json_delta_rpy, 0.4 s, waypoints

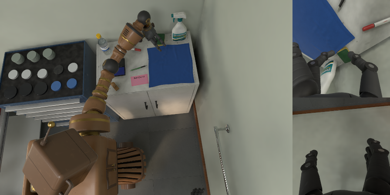R 608 -237 25, 47 0 -88, 0 100 0, 126, tips 0 -75 145, 23 74 147, 0 74 147, -23 74 147. L 427 793 159, 8 1 -100, -68 73 -5, 34, tips 0 27 145, 23 -102 130, 0 -25 146, -23 -102 130. Camera 467 14 1275, -9 32 -94, 99 -8 -12

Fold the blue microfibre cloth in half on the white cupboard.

{"right": {"position": {"x": 0.0, "y": 0.1, "z": -0.2}, "rotation": {"roll": -0.1, "pitch": 0.0, "yaw": 0.0}}, "left": {"position": {"x": -24.9, "y": 24.8, "z": -101.7}, "rotation": {"roll": -1.9, "pitch": 3.6, "yaw": -1.2}, "thumb": {"thumb_x": 0.0, "thumb_y": 0.6, "thumb_z": 0.3}, "index": {"index_x": 0.0, "index_y": 0.4, "index_z": 0.3}, "middle": {"middle_x": 0.0, "middle_y": -0.1, "middle_z": -0.1}, "ring": {"ring_x": 0.0, "ring_y": 0.4, "ring_z": 0.3}}}
